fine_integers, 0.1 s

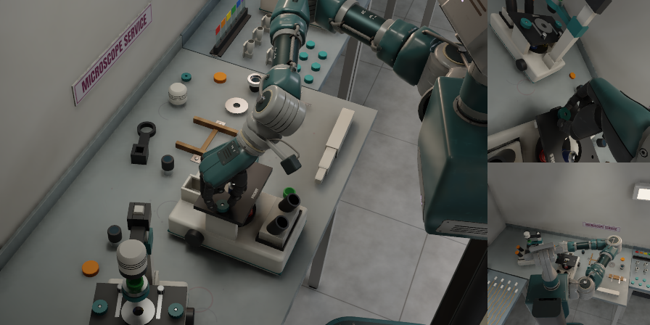R 457 16 152, 1 -1 -100, 89 45 1, 9, tips 17 29 125, 16 62 126, 7 45 69, -10 42 62, -22 41 56. Base. Camera 385 862 1186, 3 -68 -73, -99 -9 5
45670,1572,15157,16368,26616,-21,935,1721,2899,12458,1600,6196,12568,650,4472,6909,-979,4160,6203,-2203,4070,5567,0,0,0

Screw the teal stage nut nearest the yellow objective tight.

45656,1645,15187,16376,26615,-19,1495,1803,2480,12459,1547,6613,12570,650,4467,6835,-980,4159,6169,-2176,4071,5520,-7,-5,0
